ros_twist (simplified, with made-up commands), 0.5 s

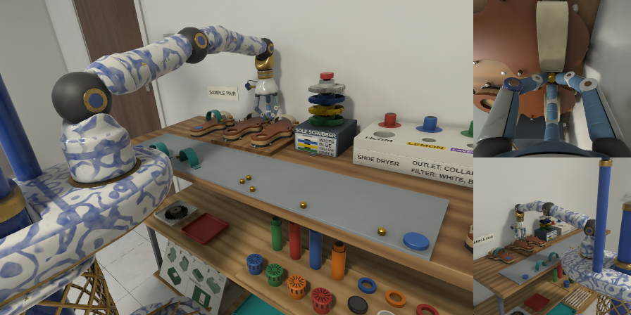R 712 7 66, 0 -1 -100, 87 -49 0, 12, tips 0 -16 146, 12 7 146, -10 6 145. Base. Camera -159 -640 370, 66 64 -40, 66 -74 -10

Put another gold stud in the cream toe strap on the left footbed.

twist: {linear: {x: 0.000, y: 0.000, z: 0.000}, angular: {x: 0.00, y: 0.00, z: 0.00}}
gripper: {position: 0.018}
thumb: {thumb_x: 0.000, thumb_y: -0.009, thumb_z: 0.001}
index: {index_x: 0.009, index_y: 0.007, index_z: 0.003}
middle: {middle_x: -0.004, middle_y: 0.003, middle_z: 0.000}
cmd_vel: {linear: {x: 0.000, y: 0.000}, angular: {z: 0.000}}
